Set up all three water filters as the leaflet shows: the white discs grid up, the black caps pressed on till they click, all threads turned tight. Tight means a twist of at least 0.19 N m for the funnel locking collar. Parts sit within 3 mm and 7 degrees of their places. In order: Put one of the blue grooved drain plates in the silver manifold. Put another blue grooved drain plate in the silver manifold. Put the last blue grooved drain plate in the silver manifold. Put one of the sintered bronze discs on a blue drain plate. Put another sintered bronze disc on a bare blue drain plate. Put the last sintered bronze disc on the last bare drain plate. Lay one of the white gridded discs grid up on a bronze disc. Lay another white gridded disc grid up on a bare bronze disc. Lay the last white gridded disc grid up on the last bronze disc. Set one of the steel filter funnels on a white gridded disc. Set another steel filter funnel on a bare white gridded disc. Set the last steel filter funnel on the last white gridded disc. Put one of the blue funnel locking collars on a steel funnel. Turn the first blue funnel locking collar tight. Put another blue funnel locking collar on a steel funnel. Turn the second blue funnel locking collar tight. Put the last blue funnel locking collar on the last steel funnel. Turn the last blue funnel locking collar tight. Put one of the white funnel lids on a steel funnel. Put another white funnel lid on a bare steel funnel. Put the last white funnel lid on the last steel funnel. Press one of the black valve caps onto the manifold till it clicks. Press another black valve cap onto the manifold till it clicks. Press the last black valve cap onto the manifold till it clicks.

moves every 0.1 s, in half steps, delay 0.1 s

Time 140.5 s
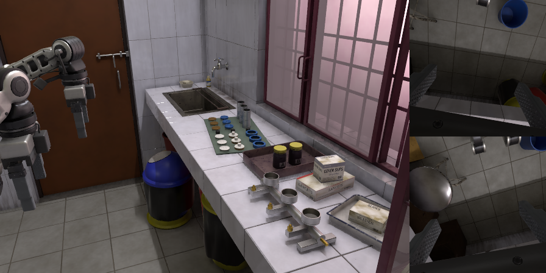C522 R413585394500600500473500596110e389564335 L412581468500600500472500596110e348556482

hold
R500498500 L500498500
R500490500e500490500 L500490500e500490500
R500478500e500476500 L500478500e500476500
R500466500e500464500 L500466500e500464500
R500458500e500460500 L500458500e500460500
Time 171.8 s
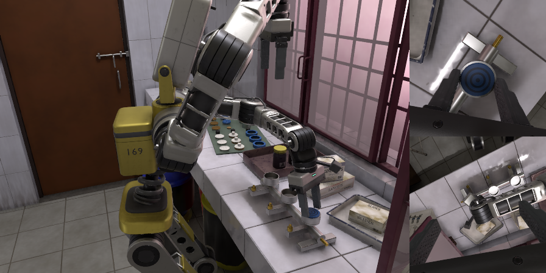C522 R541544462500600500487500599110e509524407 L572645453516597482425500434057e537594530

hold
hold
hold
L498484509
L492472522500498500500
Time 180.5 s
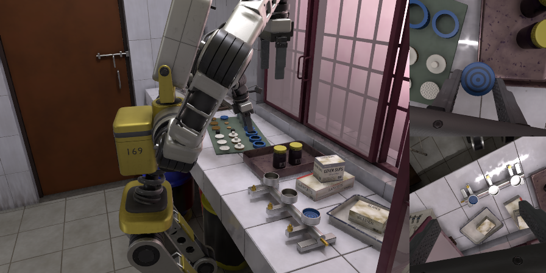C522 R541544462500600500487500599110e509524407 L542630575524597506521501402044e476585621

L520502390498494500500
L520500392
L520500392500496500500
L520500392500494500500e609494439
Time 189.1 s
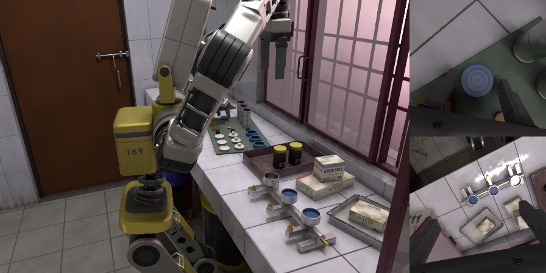C522 R541544462500600500487500599110e509524407 L520660700528588539581500441057e466589622

L500500500
L500500500500500500483
hold
hold
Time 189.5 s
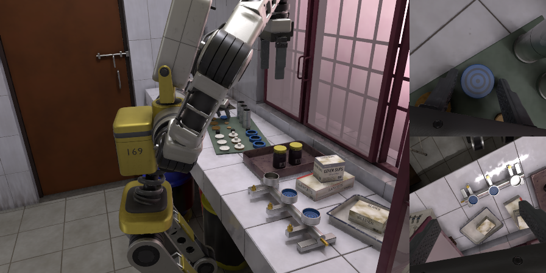C522 R541544462500600500487500599110e509524407 L520660700528588539581500441044e466589622

hold
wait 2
L500482500
L500458500
L500430498
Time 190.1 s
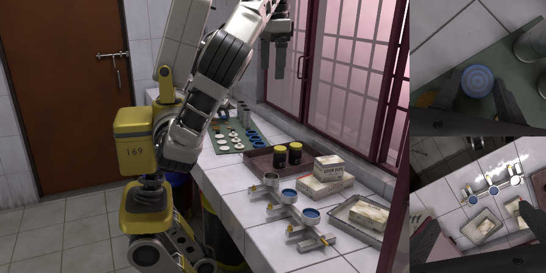C522 R541544462500600500487500599110e509524407 L520658700528588539581500441044e464588622

L502410489
L505404473
L508408454
L511426429
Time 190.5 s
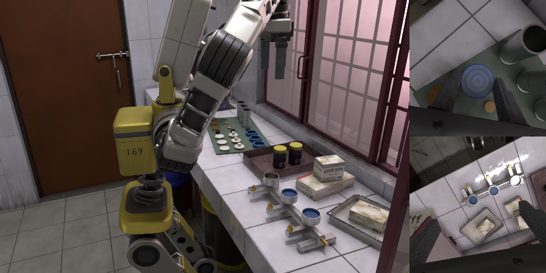C522 R541544462500600500487500599110e509524407 L520639696528588539581500441044e455586621

Re500498500 L513450408e447506490
L517474395
L518492391
L518502389
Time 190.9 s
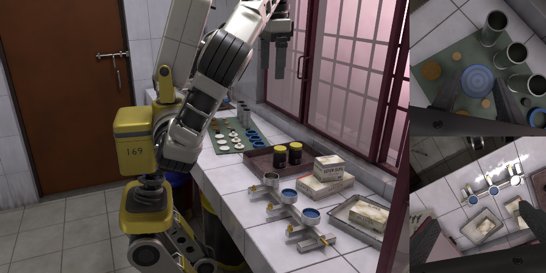C522 R541544462500600500487500599110e509524407 L523629676528587540581500442044e444586619

L519504386
L519504386e489504494
L517504387e498506498
L517504387
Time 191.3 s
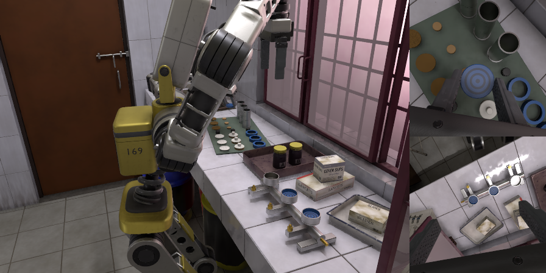C522 R541544462500600500487500599110e509524407 L527629653528587540581500442044e441587618

L517506385
L519506384
L519504386
L517504387
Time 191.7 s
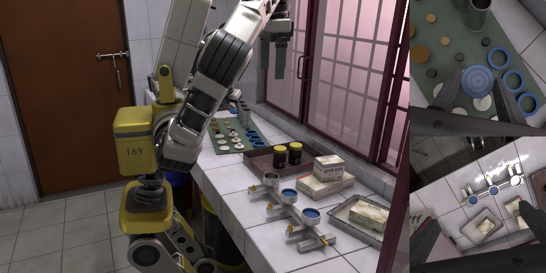C522 R541544462500600500487500599110e509524407 L531629629528587540581500442044e445586619

L518502389
L518502389
L518504389
L518502389
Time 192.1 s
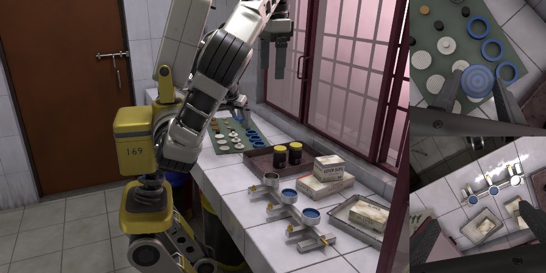C522 R541544462500600500487500599110e509524407 L535629606528587539581500441044e460585622

Re500500500 L518500389e611490497
L518500389e621484485
L518500391
L516502389
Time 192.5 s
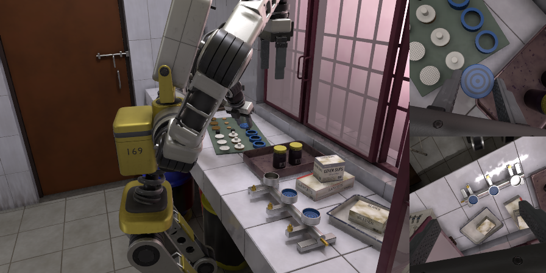C522 R541544462500600500487500599110e509524407 L539629582528587539581500441044e486583619

L516502389e630484443
L518500389e623464430
L518500389e612442416
L518500389e599430400
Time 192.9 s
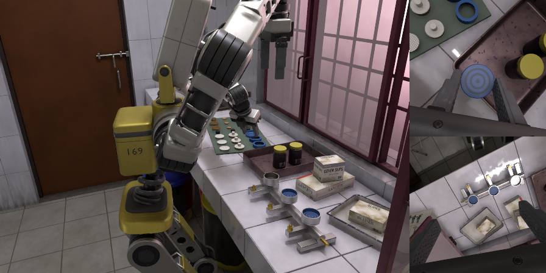C522 R541544462500600500487500599110e509524407 L543630558528588539581500441044e512575604

L518500391e584436393
L516500389e570444387
L516500389e560466387
L518500389e551486393
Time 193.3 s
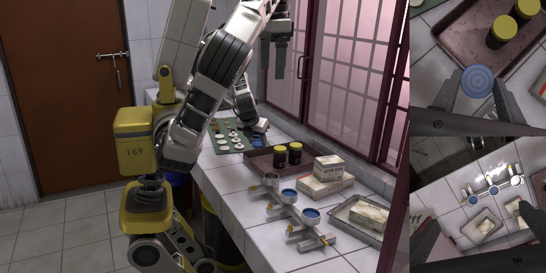C522 R541544462500600500487500599110e509524407 L546630535528587540581500442044e528564580

L518502391
L517508395e529492395
L514516404e518488399
L509522431e511498427
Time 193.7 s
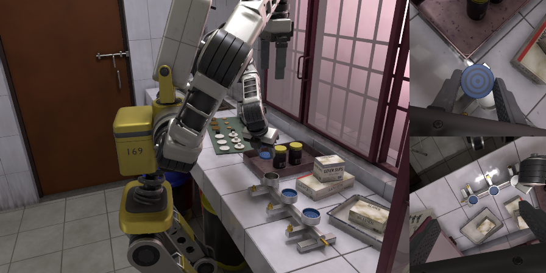C522 R541544462500600500487500599110e509524407 L550631512528588539581500442044e535563557

L505528460
L503520485
hold
hold
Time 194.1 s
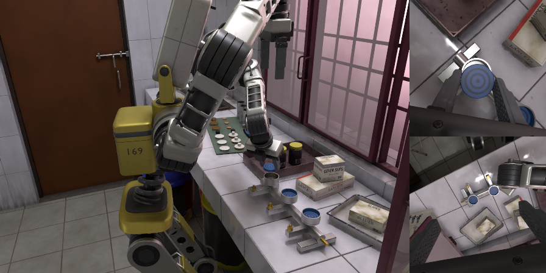C522 R541544462500600500487500599110e509524407 L551635504528588539581500441044e537564552

hold
L503508504
L506518509
L508528513
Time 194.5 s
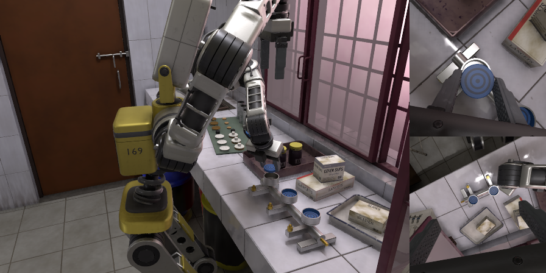C522 R541544461500600500487500599110e509524407 L552637505528588539581500441044e537565552

L508534513
L506530509
L503522504
L500512500
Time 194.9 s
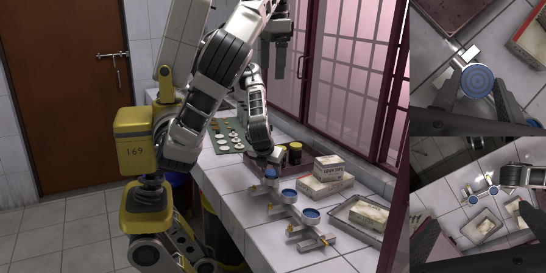C522 R541544462500600500487500599110e509524407 L553643507528588539581500441044e538569553

L500504500500500500513
L500500500
hold
hold
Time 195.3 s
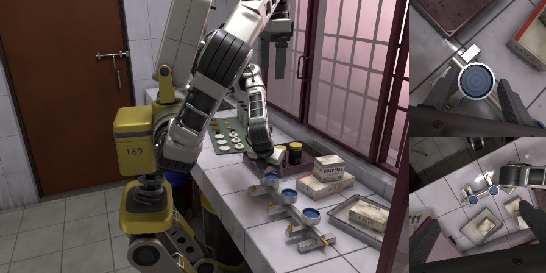C522 R541544462500600500487500599110e509524407 L553644507528588539581500441057e538569553

hold
hold
L497484507
L495472517
L486478545498496500500
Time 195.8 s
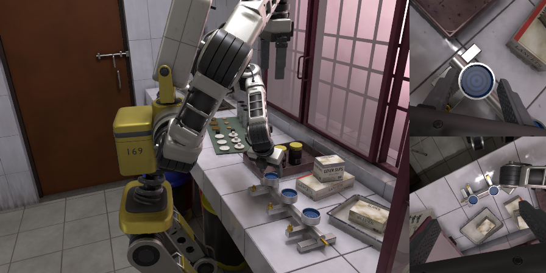C522 R541544461500600500487500599110e509524407 L553641508528588539581500441057e537567555

L478496575496490503500
L473504597496488503500
L471508603496488503500
L471508603496488501500
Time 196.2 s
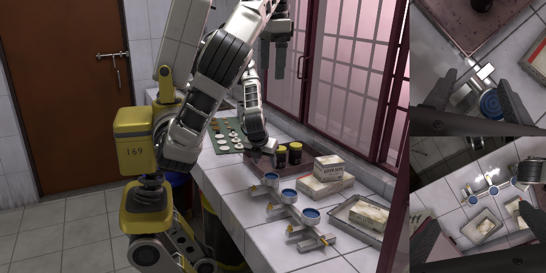C522 R541544462500600500487500599110e509524407 L548640525525589538585499447057e532566574

L471508603496488501500
L469508604496488503500e437500599
L469508604496488503500e427502597
L470508601496488503500e416508595
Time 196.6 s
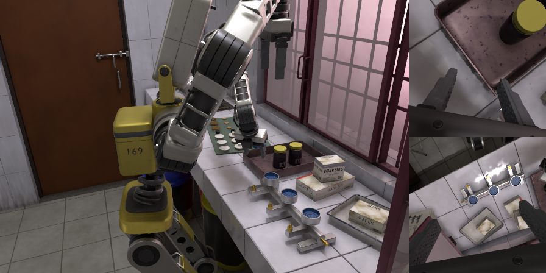C522 R541544462500600500487500599110e509524407 L540642549520591537589498455057e519567596

L471508603496488503500e403516591
L471508603496488503500e390524588
L470508601496488501500
L468508602496488501500e368550568
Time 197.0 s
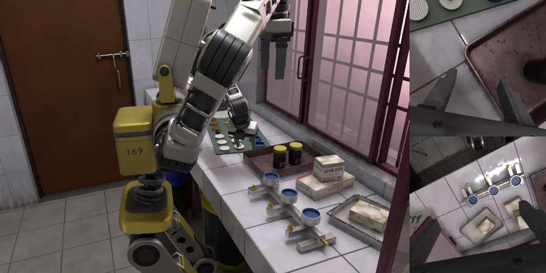C522 R541544462500600500487500599110e509524406 L535644569516592535593498462057e495572614

L469508604496488501500
L469508606496488503500
L471508603496488503500
L471508603496488503500
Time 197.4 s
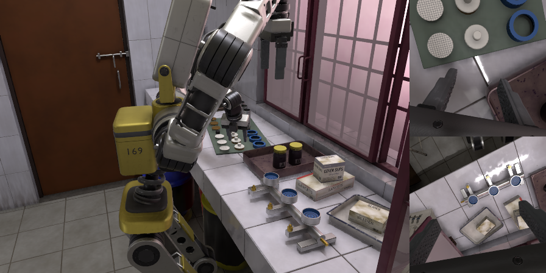C522 R541544462500600500487500599110e509524407 L527646593512594533596498471057e467583622

L469508604498488500500
L469508604498488500500
L469508604496488503500
L471508603496488503500
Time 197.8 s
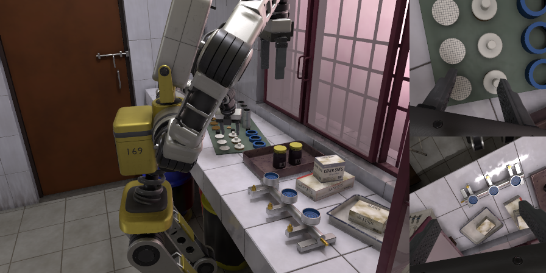C522 R541544462500600500487500599110e509524407 L521647613508595531598498479057e447591619

L471508603496488501500
L470506601496490501500
L470506601496490503500e480514492
L471508603496486503500
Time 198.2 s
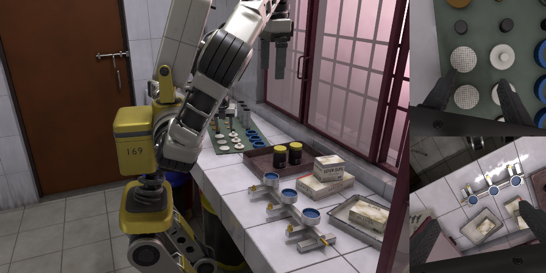C522 R541544462500600500487500599110e509524407 L515649634505596528599499487057e440594617

L470512601496484501500
L473516595496488501500
L477520584498492500500
L485526560
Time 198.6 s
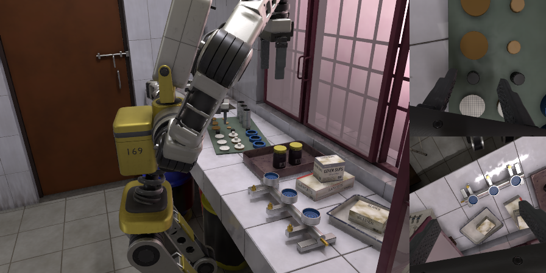C522 R541544462500600500487500599110e509524407 L508652655501597525600500496057e441594617

L490530534
L497520515
hold
hold
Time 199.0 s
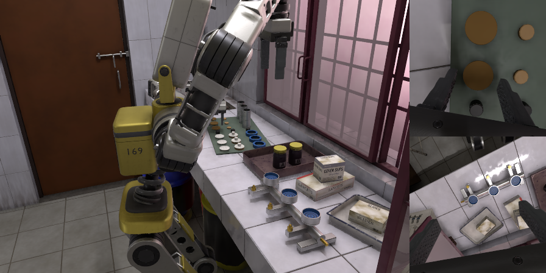C522 R541544462500600500487500599110e509524407 L507657662501597525600500497057e442593618

L500500500500498500500
L500500500
hold
hold
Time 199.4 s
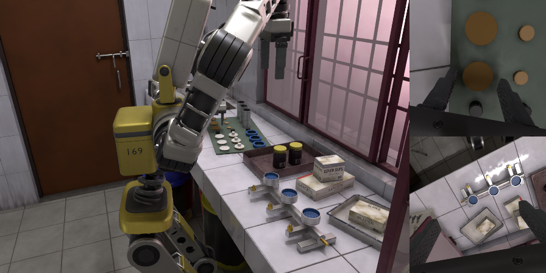C522 R541544462500600500487500599110e509524407 L507657662501597525600500498057e442593618

L502510500
L502518500e502506500
L500522502
L500520502
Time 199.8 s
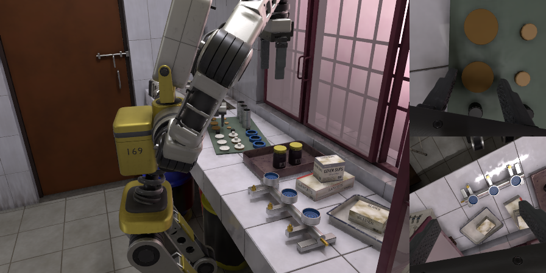C522 R541544462500600500487500599110e509524407 L507660662501597525600500498057e443594618

hold
hold
L500500500
L500500500500500502483
hold
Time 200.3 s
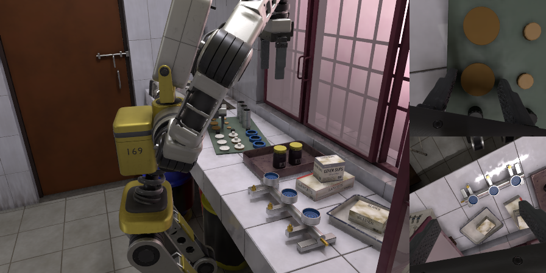C522 R541544462500600500487500599110e509524407 L507661662501597525600500498057e443593618

hold
hold
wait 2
L500480500
L500458500
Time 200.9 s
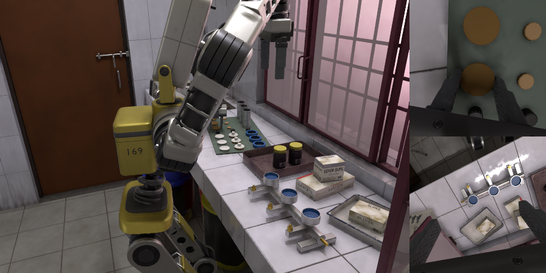C522 R541544462500600500487500599110e509524407 L507661662500597525600501498045e443593618

L503428493
L507410482
L511406461e498506498
L518416442500502500500
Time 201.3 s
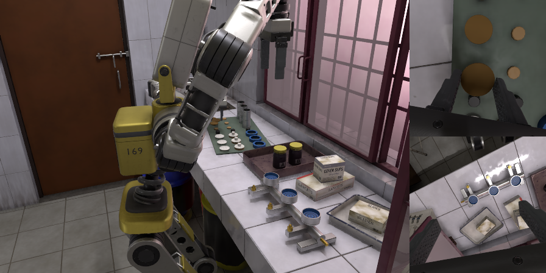C522 R541544462500600500487500599110e509524407 L508645660500597525600500498045e441594617

L521442437500514500500
L521468437498526500500
L523486428498532500500
L527492416500534500500
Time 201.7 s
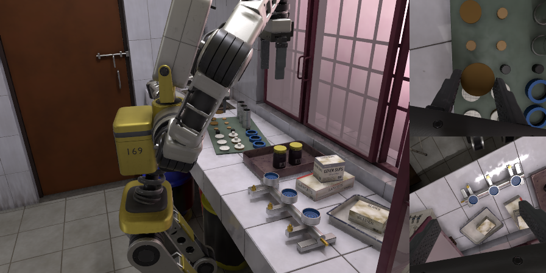C522 R541544462500600500487500599110e509524407 L512634646503597525599500485045e441594617

L531496403500534500500e509500502
L535500394498534500500e513500506
L535502392498532500500e522494508
L534500390498532500500e533482512
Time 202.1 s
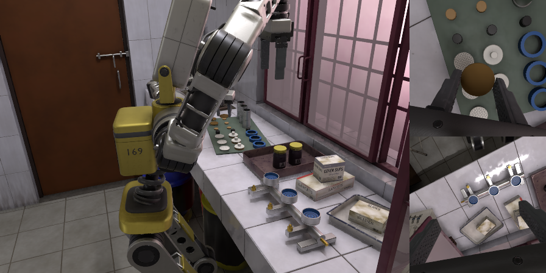C522 R541544462500600500487500599110e509524407 L519633625509597523592500461045e444593618

L536500387498532500500e543476514
L536502387498532500500e555478512
L536498389500532498500
L534500390500532500500
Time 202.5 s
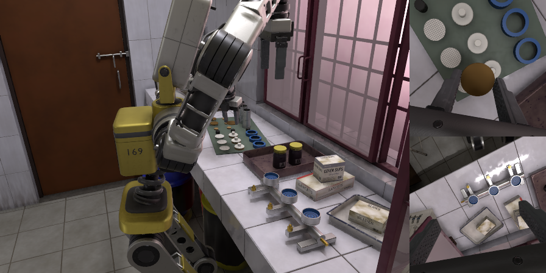C522 R541544462500600500487500599110e509524407 L526634602514597520581501441045e455587621

L534500390498532500500
L534500390498532500500
L534500390498532500500
L534500388498532500500
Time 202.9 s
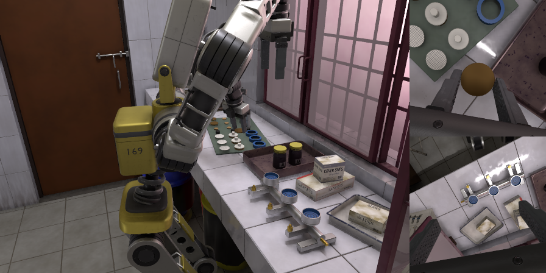C522 R541544462500600500487500599110e509524407 L533634578518597516564501423045e476579621

L536498387498532498500e613458464
L534500390500532498500e611454453
L534500390500532500500
L534500390500532500500
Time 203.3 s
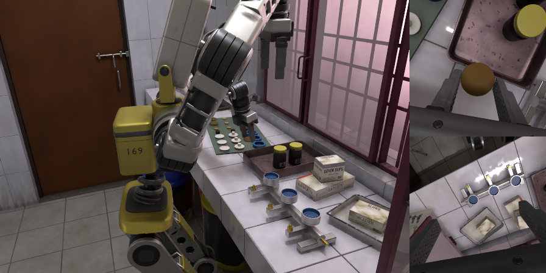C522 R541544462500600500487500599110e509524407 L541634555522597512545501410045e501570611

L536498387498532498500
L534498388498532498500
L534500390498532500500e578488416
L534500390500532500500e569490414
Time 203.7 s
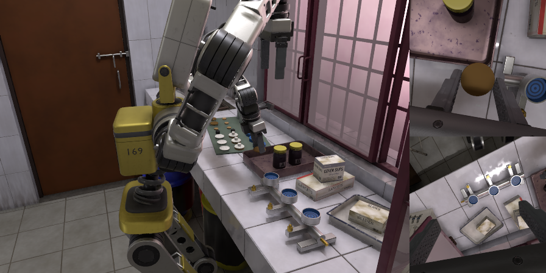C522 R541544462500600500487500599110e509524407 L548634531524597506522500403045e520567594

L534500390500532498500e561496411
L534498390498532498500e552502411
L534498390498532500500e545504412
L534500388498532500500
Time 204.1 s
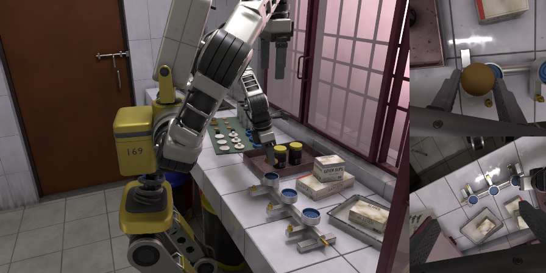C522 R541544462500600500487500599110e509524407 L555634507524597500499500400045e532567575

L534498388500532498500
L534498390500532498500
L534498390500532498500
L535500394498534498500
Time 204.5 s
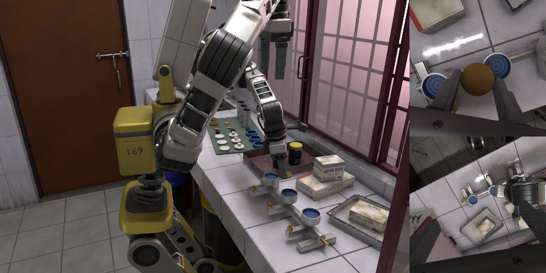C522 R541544462500600500487500599110e509524407 L562634483523597495475500403045e538570554

L530500409498536498500
L525500426498534498500
L524506430500526498500
L525512430500516498500
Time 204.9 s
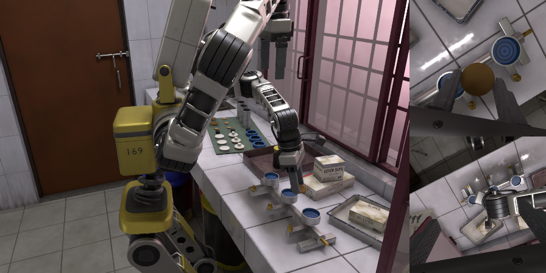C522 R541544462500600500487500599110e509524407 L568635462521597488451500413045e538574538

L520522443500508498500
L514528465
L508520486
hold
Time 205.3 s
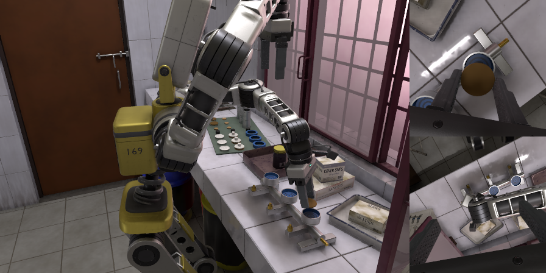C522 R541544461500600500487500599110e509524407 L570639454521597487448500415045e537578529

hold
hold
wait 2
L506510497
L511520494
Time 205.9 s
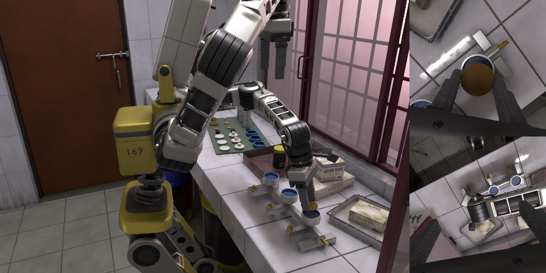C522 R541544462500600500487500599110e509524407 L571640454521597487448500415045e537579529

L509526494
L504524497
L500514500
L500504500500500500512
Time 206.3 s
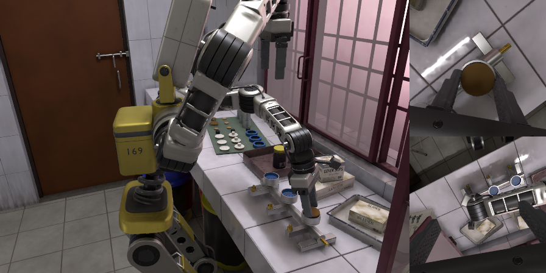C522 R541544462500600500487500599110e509524407 L572645453521597487448500415045e537581527

hold
L500500500
hold
hold
L498482502
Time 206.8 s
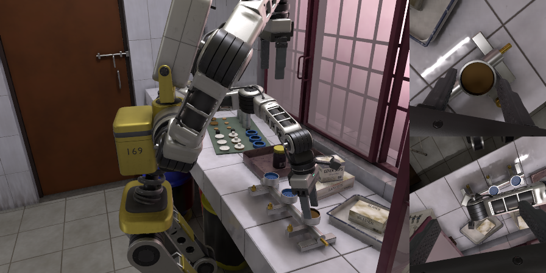C522 R541544462500600500487500599110e509524407 L572645453521597487448500415057e537581527

L498464511
L491458536500496500500
L482466565500490500500
L476480588500486500500
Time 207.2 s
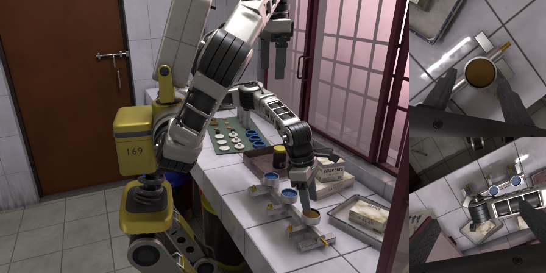C522 R541544461500600500487500599110e509524407 L571638458521597488449500414057e538576536

L473494603500484502500
L470500609500482502500
L468502610500482502500
L468502610502484500500e482480597
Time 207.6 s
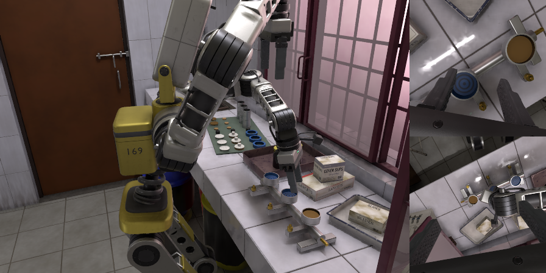C522 R541544462500600500487500599110e509524407 L564636479523597490460499408057e538572558

L470502609502484502500
L469502608500484502500
L468502610500482502500
L468502610502482502500
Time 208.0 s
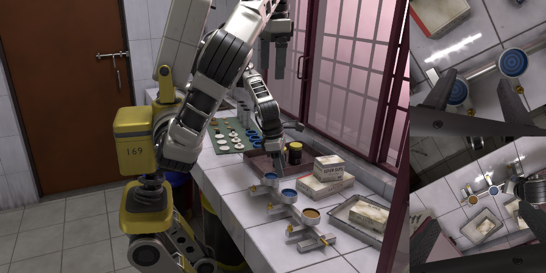C522 R541544461500600500487500599110e509524407 L558636502524597492471499404057e531570579

L468500610502484502500
L470500609500484500500e433496590
L470502609500484500500
L469502608502484502500
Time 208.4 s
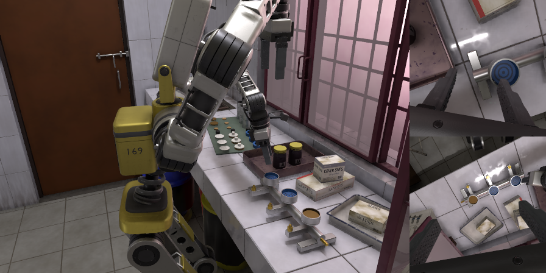C522 R541544462500600500487500599110e509524407 L551636525525597495483499401057e517570599

L467500608502484502500
L467500608500482500500
L467500608500482500500
L469500608502484502500
